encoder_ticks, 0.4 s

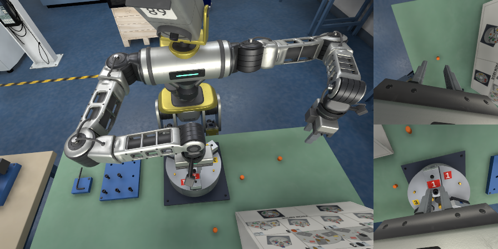R joints 84 18 -83 108 -94 97 89, 361 -9 146, 0 -1 -100, 1 -100 1, 20. L joints 106 98 -96 126 -86 100 -82, 289 400 181, 0 0 -100, 93 -36 0, 42. Torso joints 395. Base. Camera 610 -21 757, -59 0 -81, 9 99 -6
3004,2250,1108,3276,981,3155,3060,20,3254,3158,959,3483,1073,3182,1112,42,395,0,0,2048

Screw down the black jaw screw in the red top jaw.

3014,2250,1098,3273,990,3147,2495,20,3254,3158,959,3483,1073,3182,1112,42,395,0,0,2048
